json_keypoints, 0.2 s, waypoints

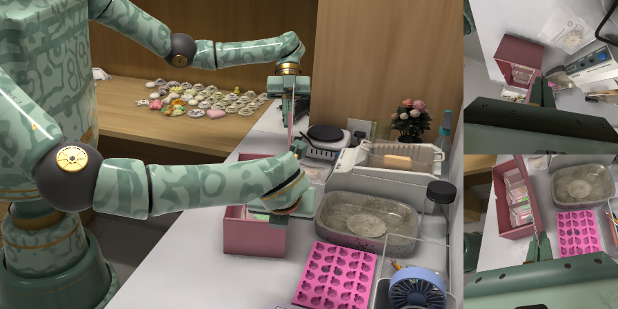R 576 -125 151, 4 66 -75, 100 -7 0, 1. L 569 285 154, 7 -66 -74, 99 11 0, 1. Camera 585 -892 684, -12 87 -47, 99 14 0
{"right": {"points": [570.9, -204.8, 241.0, 565.4, -124.7, 151.2, 586.7, -126.2, 151.1]}, "left": {"points": [559.7, 364.8, 243.5, 579.1, 286.2, 154.3, 558.0, 284.0, 154.2]}}

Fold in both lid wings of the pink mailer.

{"right": {"points": [546.8, -200.8, 239.6, 554.1, -120.9, 149.8, 573.6, -125.4, 149.6]}, "left": {"points": [535.7, 359.1, 243.0, 566.7, 284.4, 153.8, 547.4, 279.1, 153.7]}}
